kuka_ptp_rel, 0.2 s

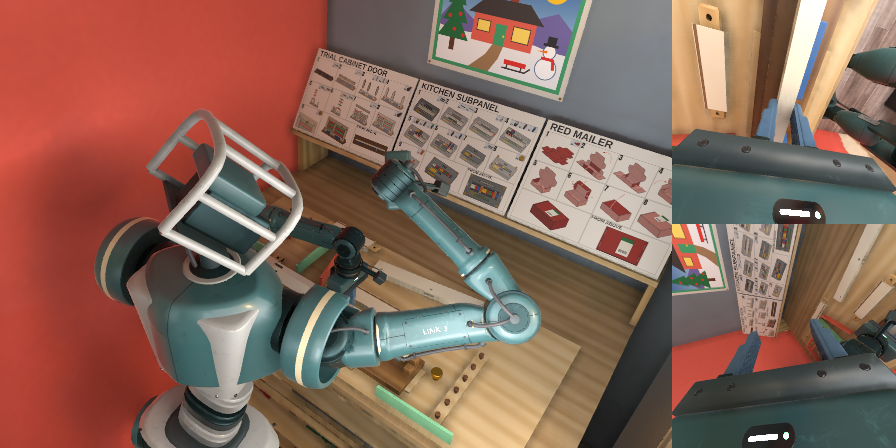R joints 123 65 -70 129 85 -85 -47, 414 -212 533, 84 17 -51, -45 -31 -84, 70. L joints 79 -4 -89 85 78 -90 -14, 380 -112 137, 0 -1 -100, -98 21 -1, 19. Torso joints 432. Base. Camera -528 -510 1154, 72 34 -61, 45 -89 3

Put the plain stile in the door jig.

L: PTP_REL {A1 -1.01, A2 -0.22, A3 -0.74, A4 -0.43, A5 -0.63, A6 0.61, A7 -0.04}
L: GRIP(0.0)
